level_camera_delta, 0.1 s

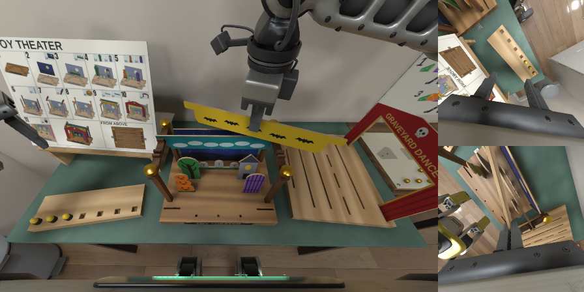R 74 233 240, 1 100 0, 35 0 94, 3. L -375 244 175, 0 100 0, -71 0 -71, 60. Base. Head 0 52. Camera 528, 0 79 61, 100 0 0

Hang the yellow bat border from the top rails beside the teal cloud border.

R451512491500475501497 L500500500 B500500500
